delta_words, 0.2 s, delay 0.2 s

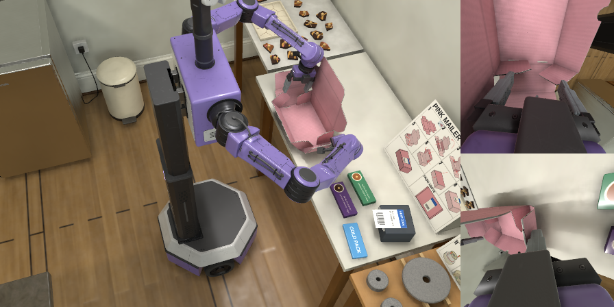R 409 1524 1110, -6 81 58, 31 57 -76, 0. L 282 1528 1435, -22 97 -5, -95 -23 -22, 93. Base. Camera 1626, 0 82 58, 100 1 0

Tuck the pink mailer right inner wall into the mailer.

R right 2 down 1 tipaway 0 open 1 L left 1 down 12 near 3 tipaway 1 ccw 1 tipright 5 open 1 B500500500
